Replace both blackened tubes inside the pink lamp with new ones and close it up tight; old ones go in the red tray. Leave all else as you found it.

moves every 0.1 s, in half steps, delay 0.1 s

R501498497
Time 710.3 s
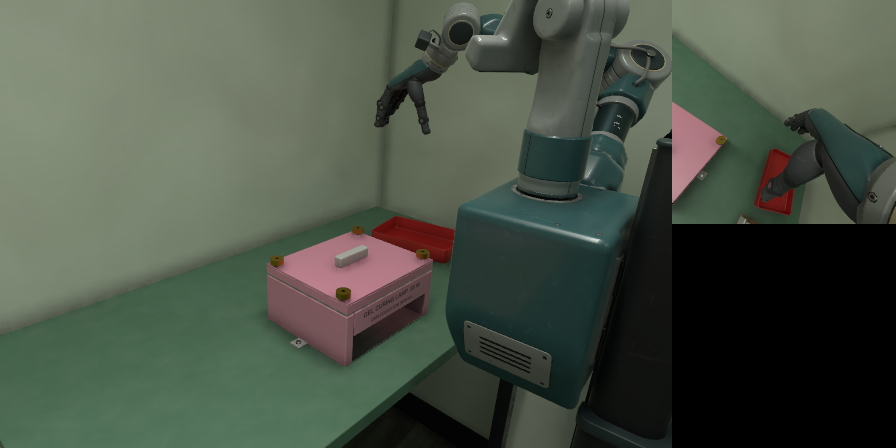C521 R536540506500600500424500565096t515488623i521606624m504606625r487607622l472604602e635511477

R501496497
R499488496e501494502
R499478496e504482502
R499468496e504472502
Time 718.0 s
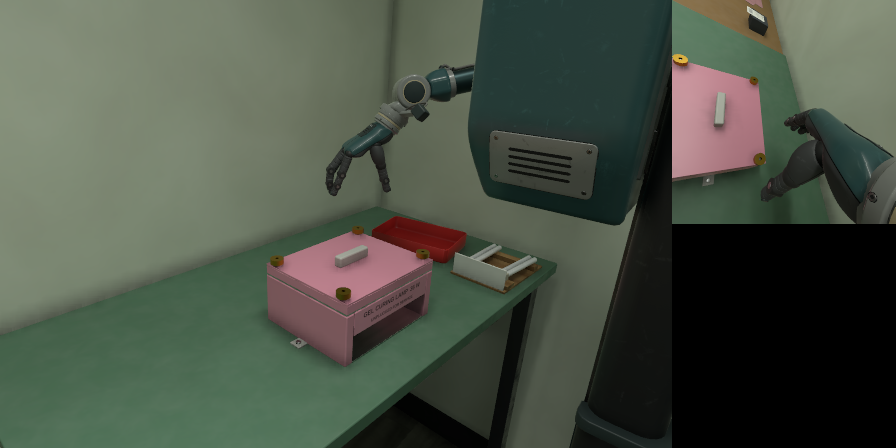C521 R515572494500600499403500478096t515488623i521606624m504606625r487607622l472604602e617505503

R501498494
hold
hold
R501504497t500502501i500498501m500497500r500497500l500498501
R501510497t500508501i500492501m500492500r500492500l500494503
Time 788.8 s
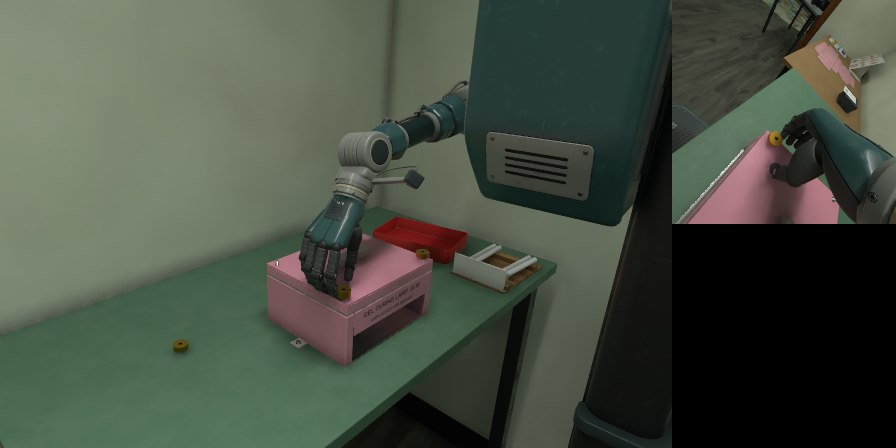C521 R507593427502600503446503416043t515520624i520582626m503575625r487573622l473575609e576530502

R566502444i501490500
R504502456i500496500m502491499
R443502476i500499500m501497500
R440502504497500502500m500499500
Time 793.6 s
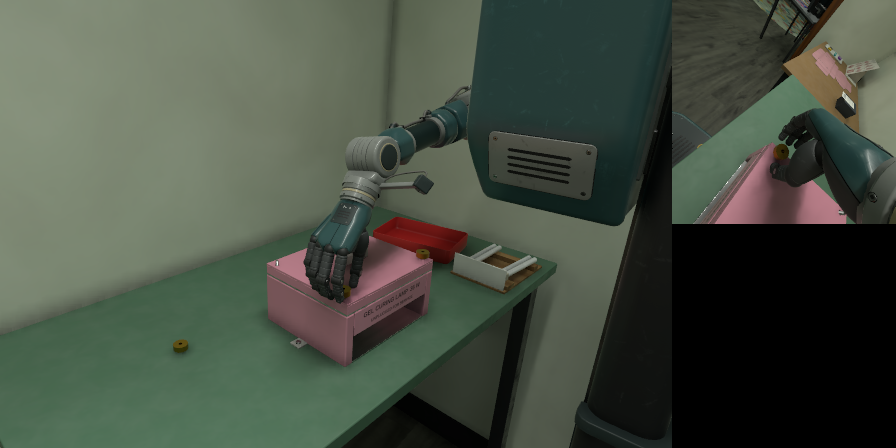C521 R506593423500600499446500416037t515520624i521573625m504572625r488573621l473575609e575532501

Rt500505500i500495500m500495500r500495500l500495500
Ri500495500l500495500
Rt500504500i500495500m500495500r500495500l500495500
Rt500504500i500495500m500495500r500495500l500495500
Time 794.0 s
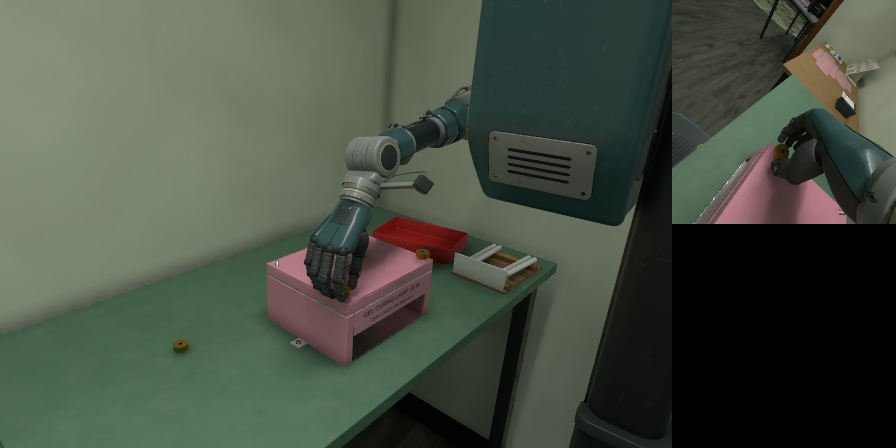C521 R506593423500600499446500416027t515525624i521567625m504567625r488568621l473570609e575532501

Rt500504500i500495500m500495500r500495500l500495500
Rt500504500i500495500m500495500r500495500l500496500
Rt500504500i500495500m500501500r500495500l500496500
Rt500502499i500498499m500499499r500495500l500494500
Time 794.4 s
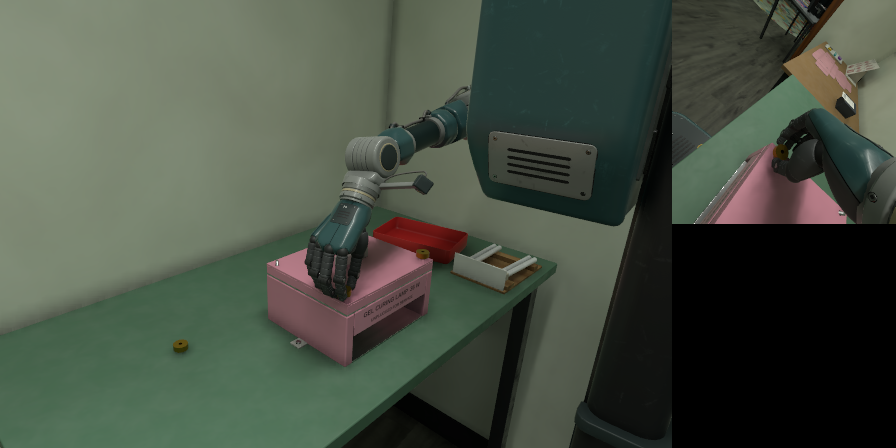C521 R506593423500600499446500416020t515529625i521563626m504564626r488561622l473564609e574532501

Rt500509497i500496498m500497498
Rt501512497i499494498m500495499
Rt501511497
Rr500499500
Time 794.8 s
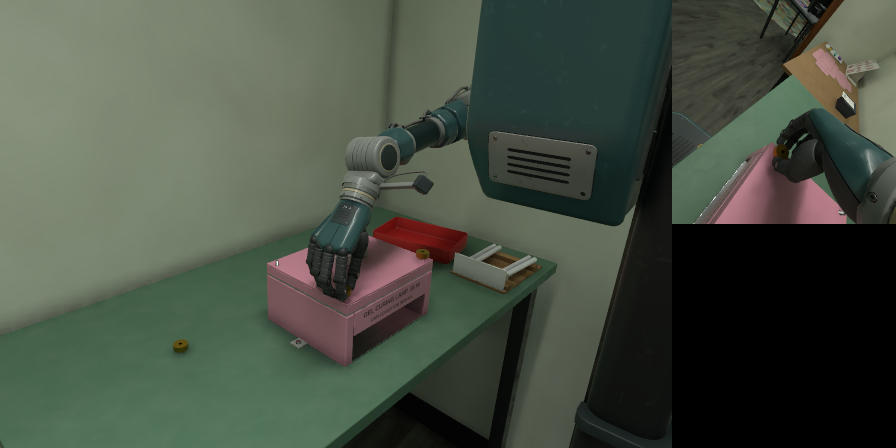C521 R506593423500600499446500416018t515531624i521563625m504564626r488558621l473559609e575532501

R501498497i500493498m500495498
R501494497
hold
hold
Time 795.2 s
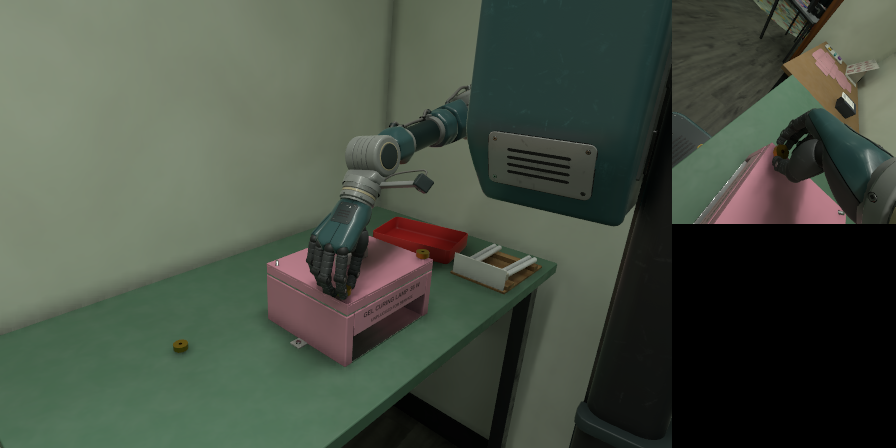C521 R506592423500600499446500416017t515531624i521563625m504563625r488557621l473559609e575532501

hold
R501494497
R501488497
R501482497
R502476499
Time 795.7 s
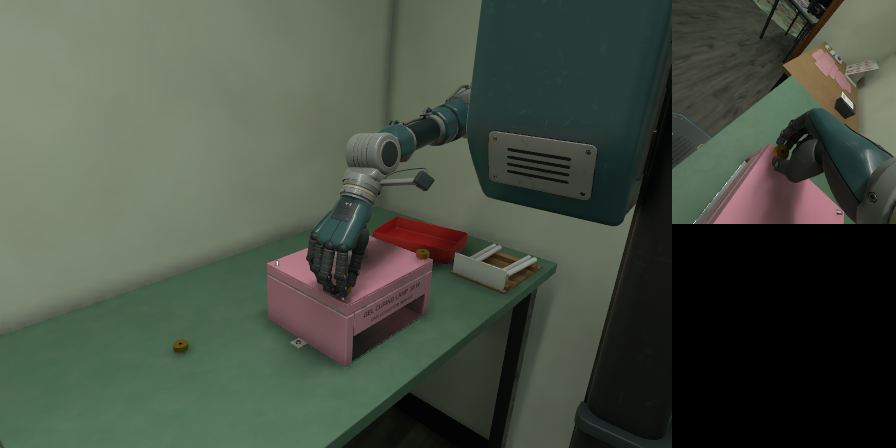C521 R506591423500600499446500416017t515530624i521562625m504563625r488557621l473559609e575531501

R511466509
R527458525502498499500
R544456548
R560460564500498500500e597452519
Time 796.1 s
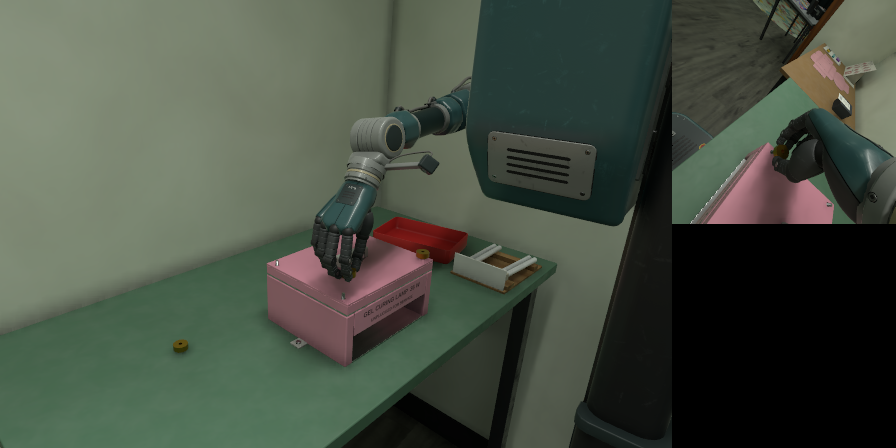C521 R509584426500600500447500415017t515530624i521562625m504563625r488557621l473559609e578527503

R569468570t500511497i499493498m501495498e612452512
R570476571500498500500t500512497i499492498m501494498
R568486572t500514496i499491497
R569494574499498498500t501515496
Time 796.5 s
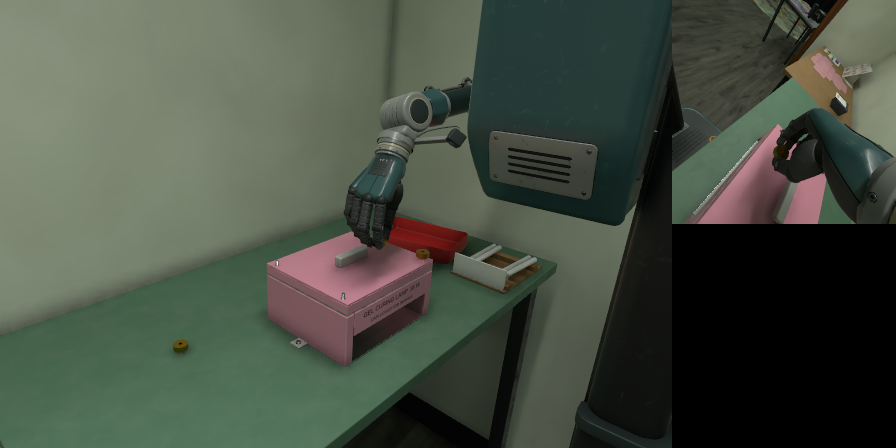C521 R523577442500600500448500415017t515530624i521562625m504563625r488557621l473559609e601517505

R569502574
R569510574502498499500
R568520572t501512497i500493498
R567532571502498499500t500510497i500494498m500495498
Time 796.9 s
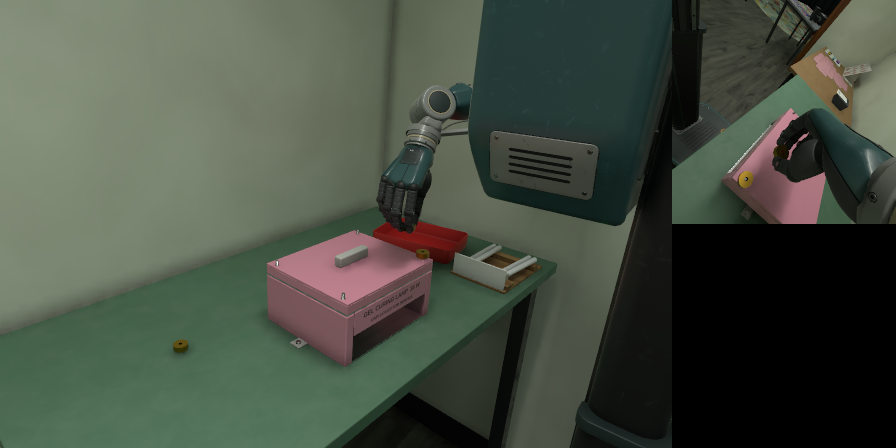C521 R540578460500600500449500414017t515531624i521562625m504563626r488557621l473559609e628510498

R564546566
R559558562500498500500
R550570553500496500500t501510497
R545580545
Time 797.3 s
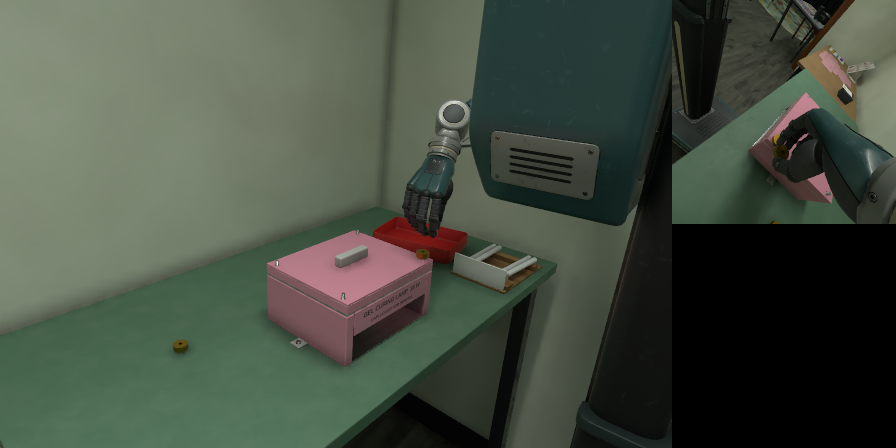C521 R552587473500600499450499414017t515530624i521562625m504563625r488557621l473559609e636509494

R535590534
R527594525t501511497
R517596515t501513496i499493498e467530515
R512592507t501515496i499492498m500494498e462532516
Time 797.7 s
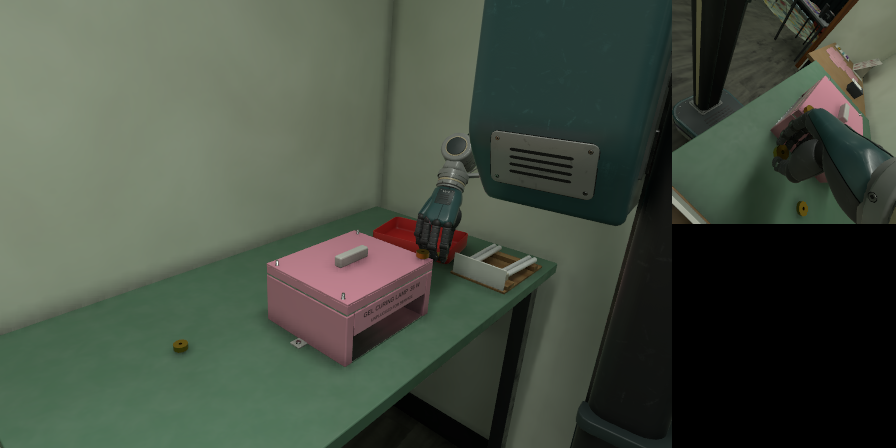C521 R561609483500600499451499413017t515530624i521562625m504563625r488557621l473559609e632514495

R507572503
R503550498502500499500i500491497
R501532497
R501520497t500509498i500494498m501495498
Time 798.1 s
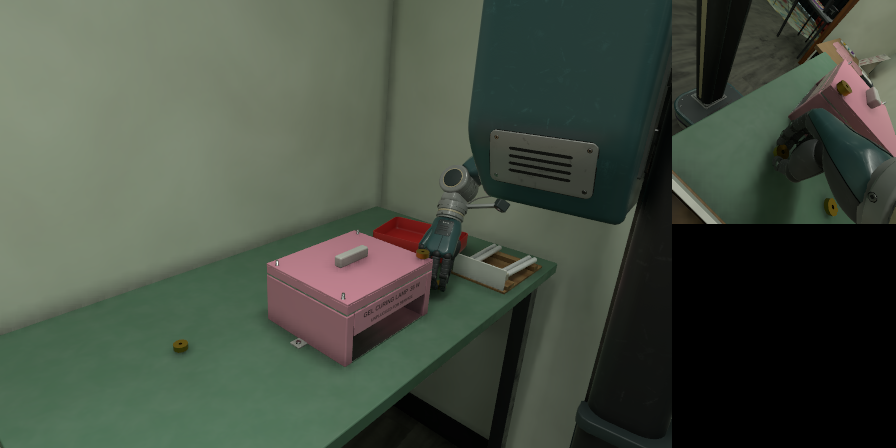C521 R562623483501600499451500413017t515531624i521562625m503563626r488557621l473559609e627519497

R501510497
Rt501511497
Rt501513496i499494498
Rt501515495i499493498m500495498
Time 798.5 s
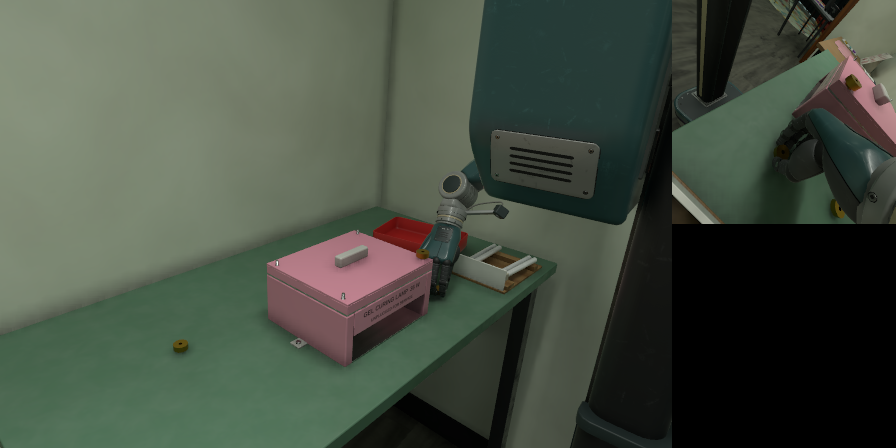C521 R562625484501600499451500413017t515530624i521562625m504563625r488557621l473559609e626520497

R501502497t501512496i499494498m500496498
Rt500504499i500498499m500498499
R501500497t500499500i501500500m501500500r500501500l500501500
R501498497t500498500i501501500m500501500r500502500l500502500
Rt500498500i500502500m500502500r500503500l500503500
R501496497t500498500i500503500m500503500r500503500l500503500
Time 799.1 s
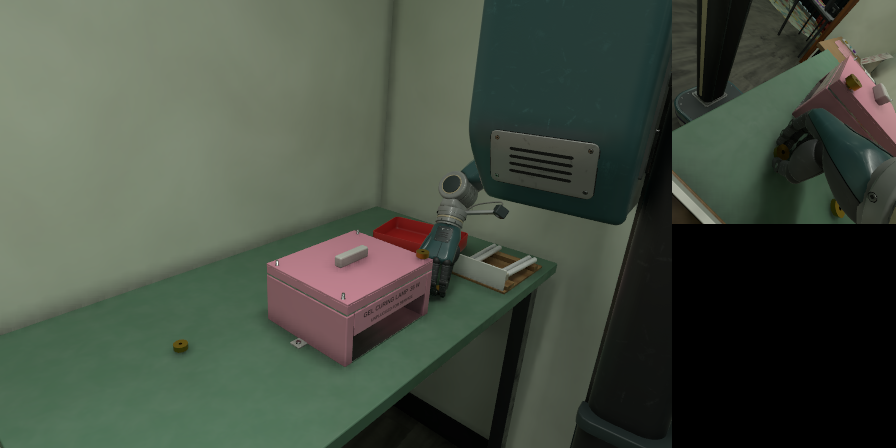C521 R562625484501600499451500413020t515528624i522563625m504564625r488558621l473561609e627520497

R501492497t500495500i500506500m500506500r500507500l500507500
R499476496t500491500i500511500m500510500r500512500l500513501
R499456496r500513500l500513500
R498438497501498502500r500510500l500509500
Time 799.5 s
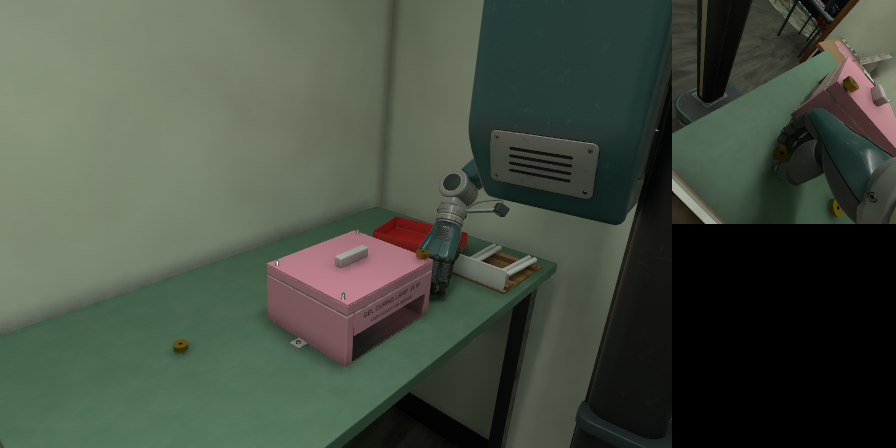C521 R562622483501600499451500413035t515521624i522571625m504572625r488568622l473571610e629517496

R497426495
R493416490500496500500l500502500
R487410485499494498500
R480410475499492498500
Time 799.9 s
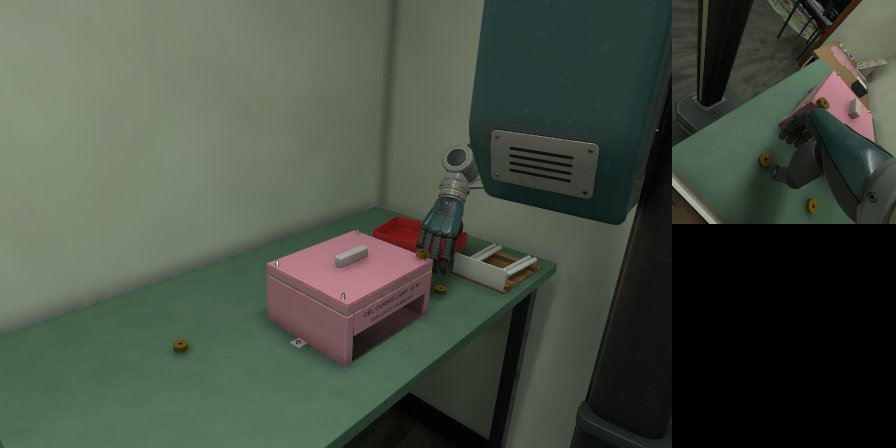C521 R561605482500600500453500412042t515518624i522575625m504575625r488576622l473577609e635511494

R473412467500490500500
R465422456500488500500
R457434447500486500500
R454456442500486500500
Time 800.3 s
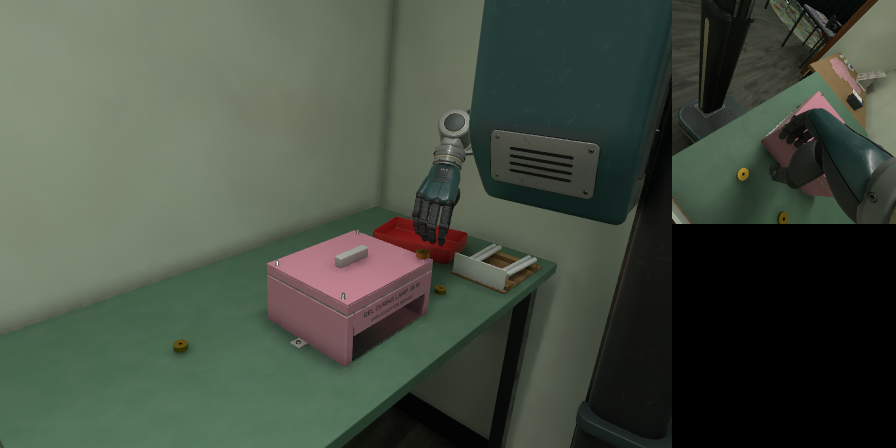C521 R555587475500600500461500408042t515518624i522575625m504575625r488576622l473578609e634509495

R455480444500486500500e456510525
R467504457498488501500
R480516475500490500500
R493516486
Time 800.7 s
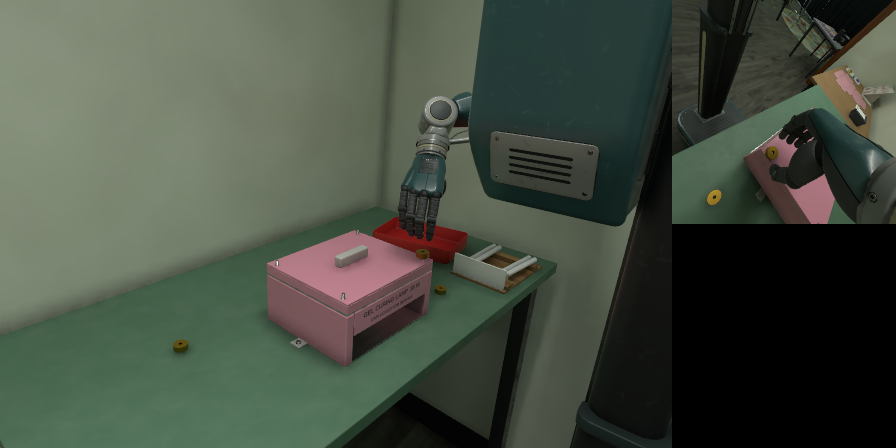C521 R546584465500600500470500405042t515518624i522575625m504575625r488576622l473578609e625512499

hold
hold
hold
R501518497501500502500t500505500i499496500m500496500r500495500l500495500
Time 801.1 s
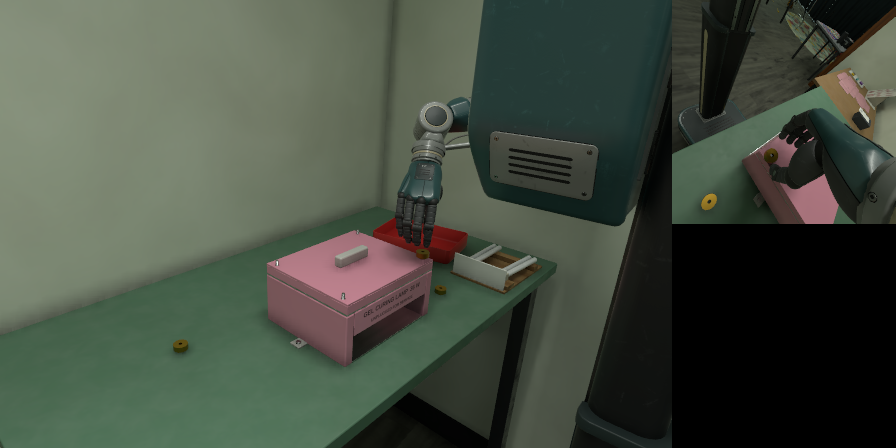C521 R546586464500600500471500404042t515518624i522575625m504575625r488576622l473578609e624512499

R502536499
R502538499i500496500m500496500r500495500
R499530498t500503500i500496500m500496500r500495500l500495500
R499518496t500503500i500496500m500496500r500495500l500495500
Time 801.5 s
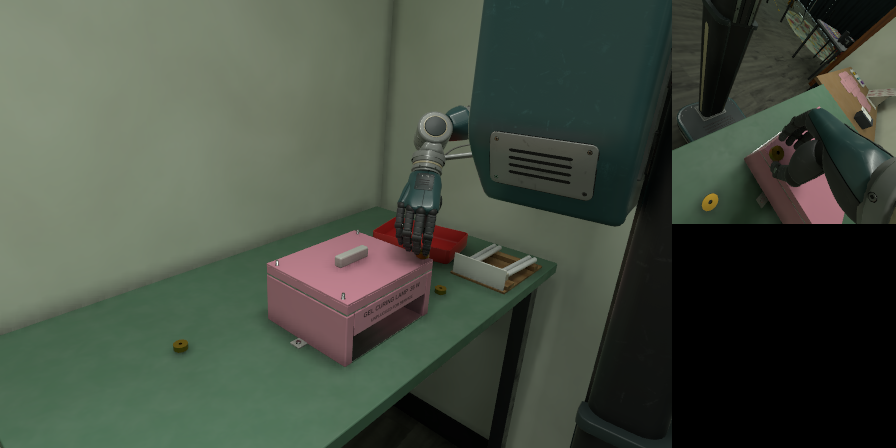C521 R546592465500600500471500404033t515523624i521571625m504571625r488570622l473573609e623515500

Rt500503500i500496500m500496500r500495500l500495500
R501500497t500503500i500496500m500496500r500495500l500495500
Rt500503500i500496500m500496500r500495500l500495500
Rt500503500i500496500m500496500r500495500l500495500
